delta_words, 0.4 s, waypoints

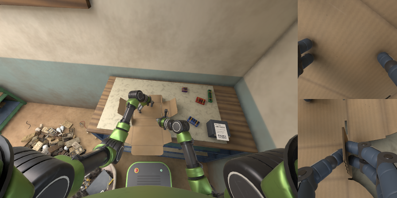R 103 785 352, 1 82 57, 100 0 -1, 0, tips 0 -8 144, 12 5 146, -12 6 146. L -24 831 469, -1 100 1, 89 0 46, 92, tips 0 53 145, 12 -56 146, -12 -56 146. Base. Head 0 56. Camera 1719, 0 83 56, 100 0 0

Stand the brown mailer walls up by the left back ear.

R right 2 up 4 away 34 tipnear 23t500524486i500481490m500479489 L down 12 near 3 tipaway 0 close 1t500502500i500503501m500503501 B500500500 E501500
